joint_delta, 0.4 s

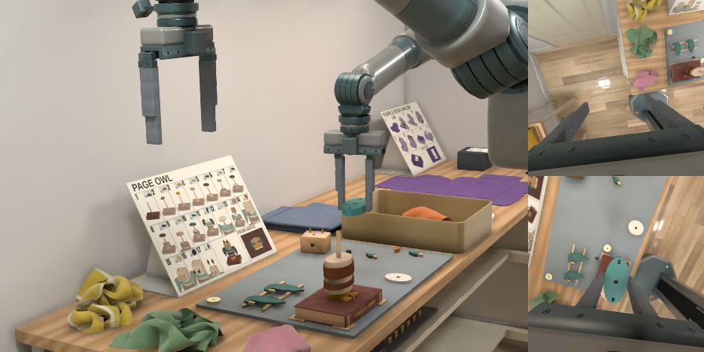R joints 91 35 -109 119 81 -74 -17, 506 -144 235, 0 -1 -100, -98 -21 0, 51. L joints -28 126 26 109 119 -74 32, 519 430 483, 0 0 -100, 0 -100 0, 128. Torso joints 884. Base. Camera -331 1461 680, 55 -81 -20, -83 -55 -3

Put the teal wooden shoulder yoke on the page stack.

R480402517454500498653490 L501500500501501500501500 B500500500
